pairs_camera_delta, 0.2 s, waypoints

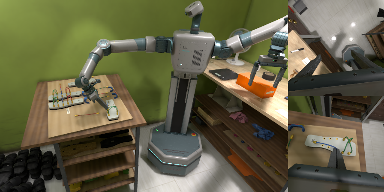R -273 82 1353, 49 66 57, 33 47 -82, 3. L 691 -68 1090, -4 86 51, -99 -10 8, 128. Base. Camera 833, 4 -86 -51

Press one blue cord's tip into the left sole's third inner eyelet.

R: position x=+0 y=+16 z=+12 rotation rx=-0.8 ry=-0.4 rz=+1.6 grip=-3 | L: position x=+0 y=+0 z=+0 | base forward=+0 left=+0 turn_left=+0.0
